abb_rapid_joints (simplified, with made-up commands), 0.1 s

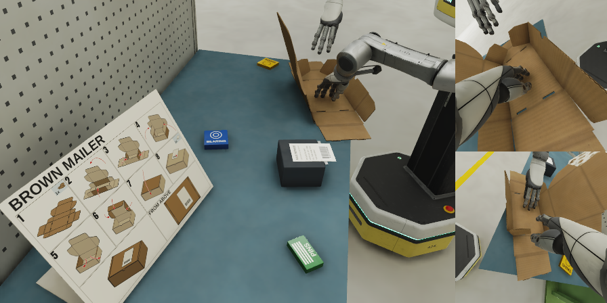R joints 57 72 -66 139 67 -66 38, 474 -203 989, -23 -17 -96, 68 68 -28, 53, tips 26 88 116, 36 152 107, 6 164 113, -24 154 108. L joints 52 41 -59 100 81 -68 -37, 592 93 872, 3 14 -99, 12 98 15, 36, tips 26 -88 116, 34 -135 121, 6 -145 128, -22 -137 122. Torso joints 782. Base. Camera 1214 1033 1540, -19 -75 -63, -97 24 0
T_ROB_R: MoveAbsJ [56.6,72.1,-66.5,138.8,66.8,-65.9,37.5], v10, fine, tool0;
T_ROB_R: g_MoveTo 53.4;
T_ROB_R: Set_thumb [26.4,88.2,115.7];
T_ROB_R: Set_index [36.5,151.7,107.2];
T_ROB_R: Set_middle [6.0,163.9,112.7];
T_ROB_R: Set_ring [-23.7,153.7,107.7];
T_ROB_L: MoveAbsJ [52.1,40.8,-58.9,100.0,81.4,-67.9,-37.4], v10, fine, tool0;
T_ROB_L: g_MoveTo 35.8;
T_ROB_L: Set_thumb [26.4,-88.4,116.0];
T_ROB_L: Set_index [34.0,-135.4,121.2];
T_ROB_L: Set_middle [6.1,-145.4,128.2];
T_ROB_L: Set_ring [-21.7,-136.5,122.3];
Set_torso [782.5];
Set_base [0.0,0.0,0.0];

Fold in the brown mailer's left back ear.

T_ROB_R: MoveAbsJ [61.1,65.7,-66.9,138.6,67.2,-75.4,51.2], v300, fine, tool0;
T_ROB_R: g_MoveTo 54.0;
T_ROB_R: Set_thumb [25.9,88.3,115.7];
T_ROB_R: Set_index [36.5,151.5,107.4];
T_ROB_R: Set_middle [6.0,163.9,112.6];
T_ROB_R: Set_ring [-24.1,154.1,107.9];
T_ROB_L: MoveAbsJ [53.0,39.8,-61.0,99.2,79.2,-69.6,-35.3], v100, fine, tool0;
T_ROB_L: g_MoveTo 21.1;
T_ROB_L: Set_index [34.0,-135.6,121.1];
T_ROB_L: Set_middle [2.9,-133.7,134.4];
T_ROB_L: Set_ring [-22.1,-137.1,122.8];
